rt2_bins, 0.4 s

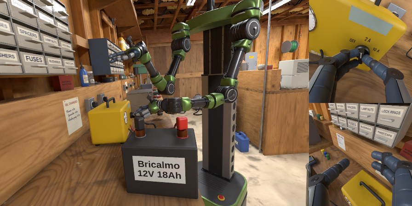R 728 -159 1276, 96 -4 -27, 0 -99 12, 42, tips 0 -30 145, 12 29 146, -12 29 147. L 625 -179 973, 68 -66 -32, -60 -75 27, 4, tips 0 11 145, 12 -10 147, -12 -10 146. Camera 1124 485 1194, -69 -70 -19, -70 71 -7

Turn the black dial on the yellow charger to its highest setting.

0 128 128 128 128 128 128 171 128 128 128 128 128 128 128 128 128 128 127 128 201 59 115 255 128 128 128 128 128 128 128 128 128
